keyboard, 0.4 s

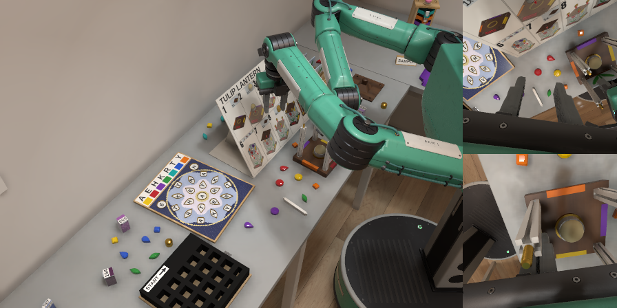R 327 1090 1043, 0 100 0, -79 0 62, 2. L 123 913 1050, 0 100 -1, 97 0 23, 40. Base. Camera 1176, -1 73 68, 100 1 0

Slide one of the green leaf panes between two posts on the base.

R> z17
